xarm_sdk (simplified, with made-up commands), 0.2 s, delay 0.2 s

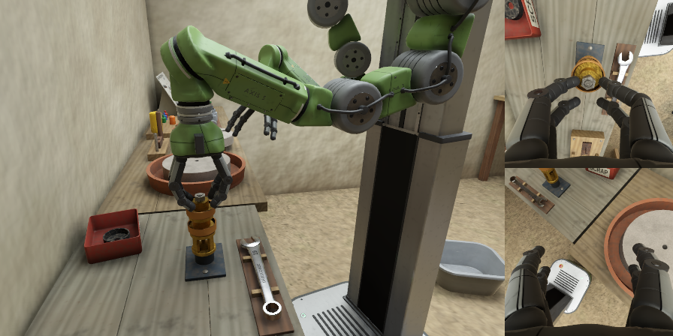R 328 -192 185, 46 35 -82, 50 -86 -9, 126, tips 18 -74 147, 18 74 147, -18 74 147, -18 -74 147. L 560 142 159, 0 0 -100, -99 12 0, 27, tips 18 22 147, 18 -22 147, -18 -21 146, -18 21 146. Base. Camera 670 680 425, -35 -87 -36, -93 37 -1
right.set_servo_cartesian([328.3, -192.2, 184.6, -173.9, -34.4, 26.4])
right.set_gripper_position(850)
right.move_thumb(18.4, -73.8, 146.7)
right.move_index(18.4, 73.7, 146.7)
right.move_middle(-18.4, 73.7, 146.7)
right.move_ring(-18.4, -73.6, 146.7)
left.set_servo_cartesian([559.8, 141.7, 158.7, 179.9, 0.0, -96.9])
left.set_gripper_position(185)
left.move_thumb(18.4, 21.8, 146.7)
left.move_index(18.4, -21.6, 146.9)
left.move_middle(-18.4, -21.1, 146.4)
left.move_ring(-18.4, 21.0, 146.3)
base.move(0.0, 0.0, 0.0)

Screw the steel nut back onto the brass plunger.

right.set_servo_cartesian([328.3, -192.5, 184.6, -173.9, -34.4, 26.5])
left.set_servo_cartesian([547.1, 138.2, 159.1, 179.9, 0.1, -51.9])
left.set_gripper_position(113)
left.move_thumb(18.4, 16.8, 146.7)
left.move_index(18.4, -15.6, 146.9)
left.move_middle(-18.4, -16.1, 146.4)
left.move_ring(-18.4, 17.0, 146.3)
base.move(0.0, 0.1, 0.0)
